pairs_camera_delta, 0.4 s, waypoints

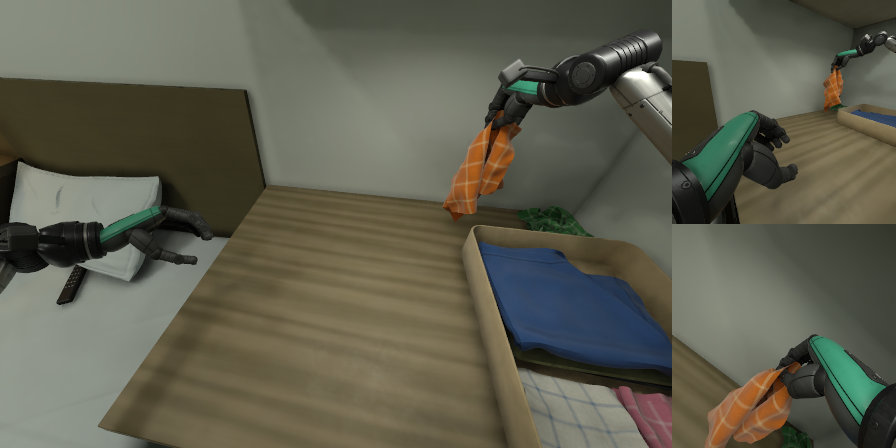R 327 -198 542, 0 47 88, 3 -88 47, 0, tips 15 54 118, 21 59 126, 3 57 125, -13 51 122, -27 53 110. L -253 41 478, 77 50 39, -35 85 -39, 34, tips 15 -22 124, 21 -72 126, 4 -72 125, -13 -72 122, -28 -74 109. Base. Head 0 32. Camera 1284, 0 -76 -65

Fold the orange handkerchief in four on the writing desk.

R: position x=-67 y=-14 z=-42 rotation rx=+2.4 ry=-7.0 rz=-4.0 thumb thumb_x=+5 thumb_y=+18 thumb_z=-11 index index_x=-1 index_y=-22 index_z=-10 middle middle_x=+2 middle_y=-10 middle_z=-5 ring ring_x=+0 ring_y=+0 ring_z=+0 little little_x=+0 little_y=+0 little_z=+0 | L: position x=+12 y=-14 z=-4 rotation rx=-5.6 ry=-0.3 rz=-8.8 grip=+1 thumb thumb_x=+0 thumb_y=+0 thumb_z=+0 index index_x=+0 index_y=+0 index_z=+0 middle middle_x=+0 middle_y=+0 middle_z=+0 ring ring_x=+0 ring_y=+0 ring_z=+0 little little_x=+0 little_y=+0 little_z=+0 | base forward=+0 left=+0 turn_left=+0.0
